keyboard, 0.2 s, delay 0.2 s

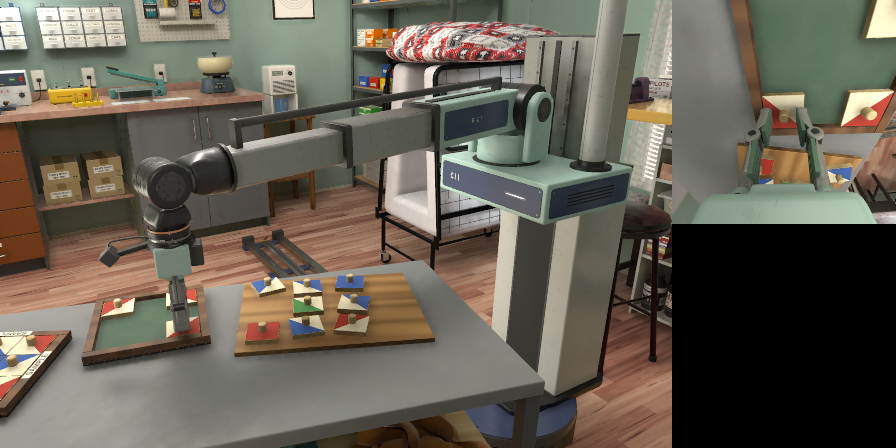R -267 435 765, 0 100 0, -29 0 96, 31. Base. Camera 475, -1 34 94, 100 3 0

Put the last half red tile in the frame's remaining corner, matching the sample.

> d13 r11 e1
